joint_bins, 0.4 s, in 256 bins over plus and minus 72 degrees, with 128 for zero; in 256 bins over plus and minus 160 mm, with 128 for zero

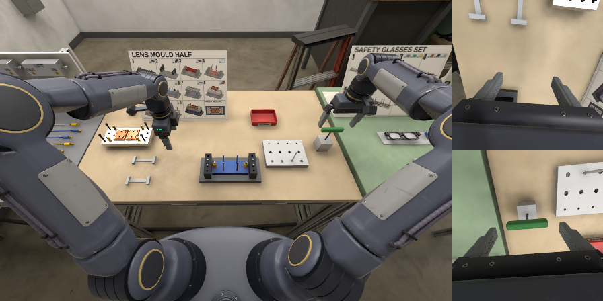R joints 31 32 23 70 -32 78 -6, 519 -416 152, 0 0 -100, -1 100 0, 110. L joints -3 27 5 95 -25 62 -70, 478 205 123, 1 0 -100, 100 1 1, 86. Torso joints 513. Base. Head 0 55. Camera 45 -1 656, 57 0 -82, 0 -100 0

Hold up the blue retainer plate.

128 128 128 128 128 128 128 255 107 131 129 135 129 127 152 182 128 128 128 128 128 128
